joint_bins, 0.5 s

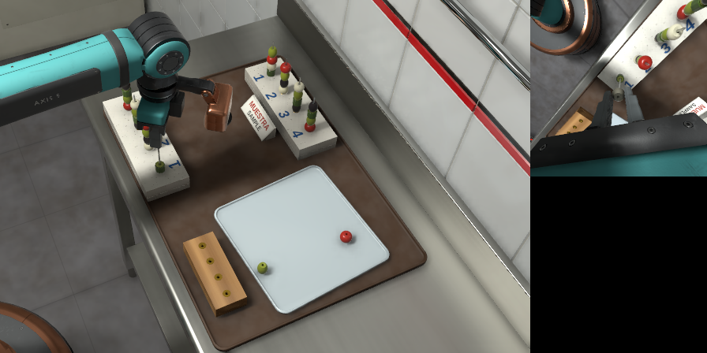R joints 11 -6 98 3 91 40, 573 -86 147, -4 5 -100, 77 64 0, 21. Camera 109 -810 1132, 44 42 -79, 74 -67 5

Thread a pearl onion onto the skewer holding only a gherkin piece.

127 128 146 128 110 128 45
